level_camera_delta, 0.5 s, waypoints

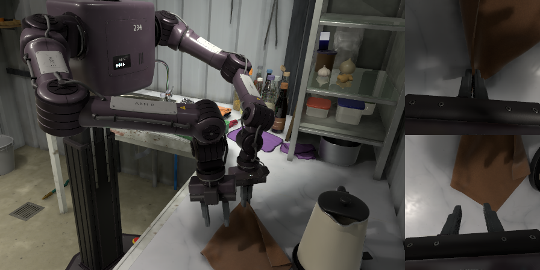R 62 531 635, 17 98 -6, 98 -17 -13, 38. L 167 607 819, 4 99 -11, -95 0 -30, 3. Camera 676, 2 42 91, 100 -5 0

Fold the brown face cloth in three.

R522503524499492502500 L489491558504507500497
